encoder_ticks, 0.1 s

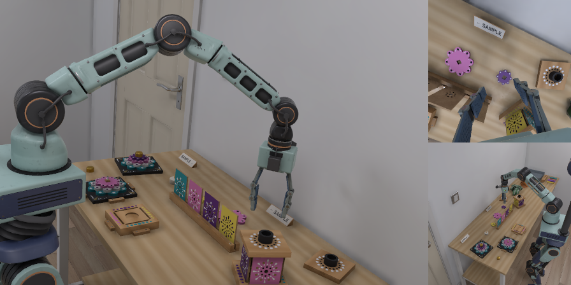R joints 18 55 -23 73 23 57 -74, 554 -315 117, 0 1 -100, 49 -87 -1, 75. Torso joints 406. Base. Camera -448 -1085 723, 66 67 -33, 73 -67 10
2255,2671,1789,2875,2309,2698,1203,75,406,0,0,2048

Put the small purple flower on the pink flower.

2273,2737,1796,2839,2326,2661,1209,75,405,0,0,2048
